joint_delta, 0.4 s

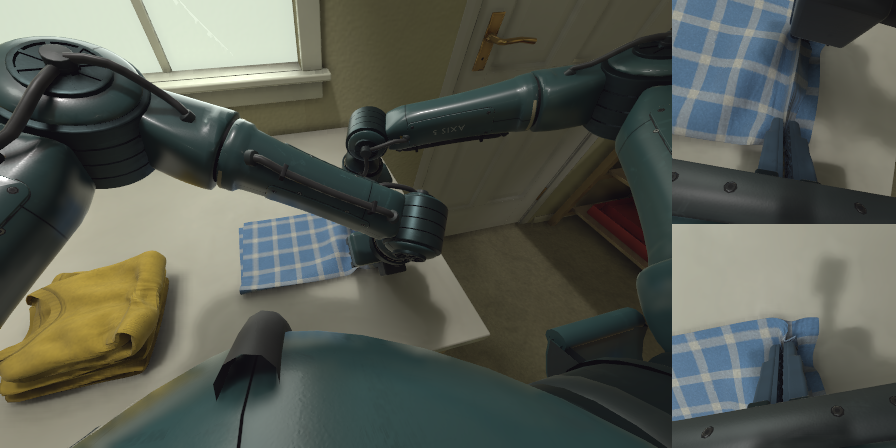R joints 101 37 -113 105 -95 68 69, 475 -149 822, 17 0 -99, 1 -100 0, 2. L joints 102 -17 -110 96 73 -76 118, 361 -149 828, 46 -1 -89, 0 -100 1, 4. Torso joints 302. Base. Head -14 49. Camera 105 -19 1228, 64 -16 -75, -24 -97 0

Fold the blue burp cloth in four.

R525485515499523537507499 L523529531529514489489499 B500500500 E499500
